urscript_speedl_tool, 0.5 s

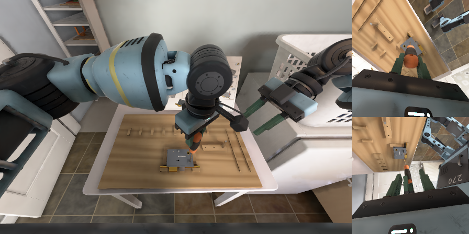R 212 275 222, -63 74 -23, 35 1 -94, 46. L 55 316 201, 0 100 1, -78 1 -63, 32. Base. Head 0 48. Camera 1282, 0 74 67, 100 0 0

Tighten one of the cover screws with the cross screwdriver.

speedl(in_tool([0.000, 0.000, 0.000, 0.00, 0.00, 0.00]), a=5) # right
rq_move(149) # right
speedl(in_tool([0.003, -0.002, 0.000, -0.01, 0.00, -2.18]), a=5) # left
rq_move(209) # left
set_base([0.000, 0.000, 0.000])
set_head([0.00, 0.00])
